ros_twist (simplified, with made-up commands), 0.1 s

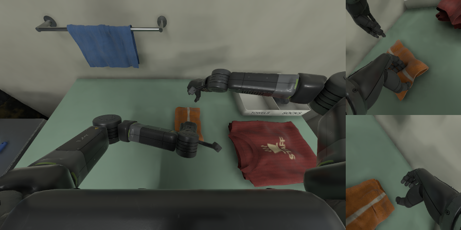R 520 -113 98, 6 2 -100, 91 42 6, 44, tips 15 17 125, 21 76 125, 4 76 126, -13 77 122, -28 78 109. L 316 -88 22, 4 -1 -100, -97 23 -4, 47, tips 15 -17 124, 21 -78 125, 4 -79 125, -13 -78 122, -28 -81 109. Base. Head 0 54. Camera 82 -1 575, 55 0 -84, 0 -100 0

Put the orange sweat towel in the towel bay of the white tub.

right_twist: {linear: {x: -0.003, y: -0.007, z: -0.011}, angular: {x: -0.01, y: 0.00, z: 0.31}}
right_gripper: {position: 0.044}
right_thumb: {thumb_x: 0.000, thumb_y: 0.000, thumb_z: 0.000}
right_index: {index_x: 0.000, index_y: 0.000, index_z: 0.000}
right_middle: {middle_x: 0.000, middle_y: 0.000, middle_z: 0.000}
right_ring: {ring_x: 0.000, ring_y: 0.000, ring_z: 0.000}
right_little: {little_x: 0.000, little_y: 0.000, little_z: 0.000}
left_twist: {linear: {x: -0.002, y: -0.009, z: 0.001}, angular: {x: 0.00, y: 0.00, z: 0.00}}
left_gripper: {position: 0.052}
left_thumb: {thumb_x: 0.000, thumb_y: 0.000, thumb_z: 0.000}
left_index: {index_x: 0.000, index_y: 0.000, index_z: 0.000}
left_middle: {middle_x: 0.000, middle_y: 0.000, middle_z: 0.000}
left_ring: {ring_x: 0.000, ring_y: 0.000, ring_z: 0.000}
left_little: {little_x: 0.000, little_y: 0.000, little_z: 0.000}
cmd_vel: {linear: {x: 0.000, y: 0.000}, angular: {z: 0.00}}
head: {pan: 0.00, tilt: 0.00}
